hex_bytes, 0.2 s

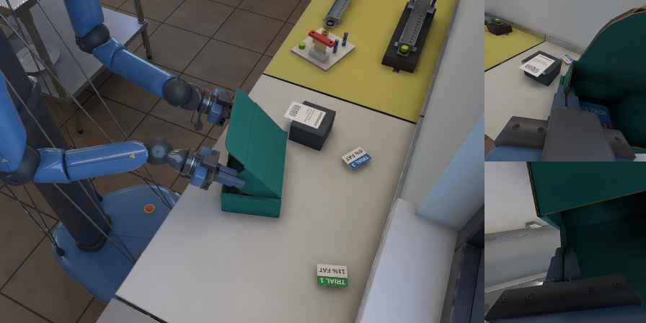R -6 911 605, 92 36 -16, 18 -2 98, 7. L 24 911 824, 92 37 -10, -10 -2 -99, 7. Base. Camera 1900, 0 81 59, 100 0 0

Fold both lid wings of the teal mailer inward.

88C7EF7F47E66EB7E8FF87717FC7EE7E991280CFFF800800800
